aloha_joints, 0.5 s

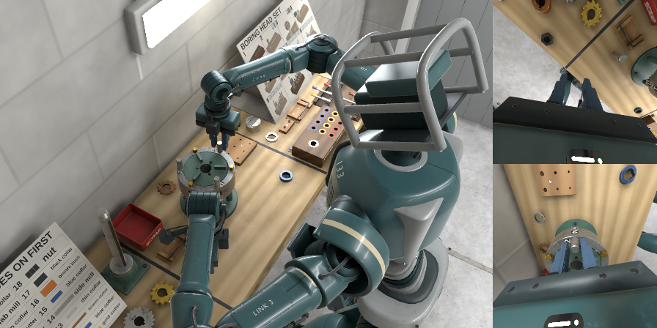R joints 90 20 -89 82 -90 91 -37, 506 -60 180, 1 -1 -100, -99 -17 0, 22. L joints 118 73 -114 136 -83 86 92, 313 270 199, 0 0 -100, 52 -85 0, 30. Torso joints 386. Base. Camera -70 725 1219, 35 -55 -76, -85 -53 0
[2.060, 1.279, -1.997, 2.370, -1.447, 1.504, 1.608, 0.27, 1.578, 0.344, -1.559, 1.433, -1.575, 1.590, -0.649, 0.20, 0.386, 0.000, 0.000, 0.000]

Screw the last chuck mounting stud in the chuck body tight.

[2.058, 1.279, -1.998, 2.370, -1.449, 1.502, 1.609, 0.27, 1.579, 0.348, -1.567, 1.434, -1.565, 1.577, -1.753, 0.20, 0.387, 0.000, 0.000, 0.000]
